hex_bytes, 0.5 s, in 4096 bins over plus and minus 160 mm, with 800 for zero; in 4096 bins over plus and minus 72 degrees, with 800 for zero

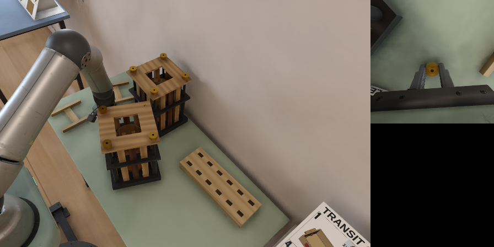R -254 962 736, 0 100 0, -93 0 37, 26. Base. Camera 985, 5 78 62, 100 -6 0

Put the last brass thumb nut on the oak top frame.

8018053A8800800800D59800800800
